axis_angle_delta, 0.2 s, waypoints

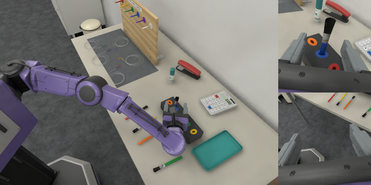R 432 -101 257, -6 87 -48, 100 4 -5, 94. L 641 408 89, -11 96 -26, 99 11 0, 69. Camera 657 -79 752, -22 60 -77, 96 29 -5

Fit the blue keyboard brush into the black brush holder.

right position: 0.0 0.0 0.0
left position: 0.0 -0.9 0.7; rotation: 0.00 0.01 -1.00 2.0; gripper: 8.0
